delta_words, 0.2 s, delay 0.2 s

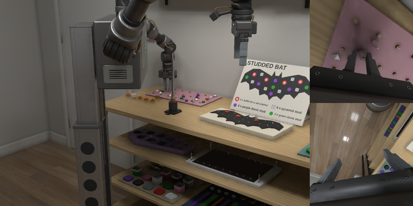R 266 229 1217, 0 100 0, 6 0 100, 110. L 72 648 2440, 0 100 0, 91 0 -41, 24. Base. Camera 679, -1 29 96, 100 2 0

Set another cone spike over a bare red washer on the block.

R right 0 L left 1 down 8 tipaway 0
